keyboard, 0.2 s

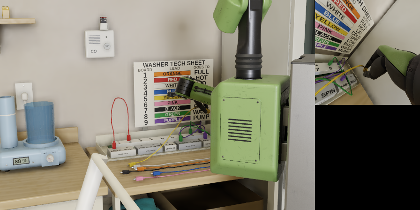R 201 355 1782, 34 85 40, 42 -52 75, 2, tips 12 32 125, 16 55 126, 7 44 67, -10 42 59. Base. Camera 542, 0 19 98, 100 1 0

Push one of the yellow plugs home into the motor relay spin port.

> a3 f1 w7 i2 e4 j7 x2
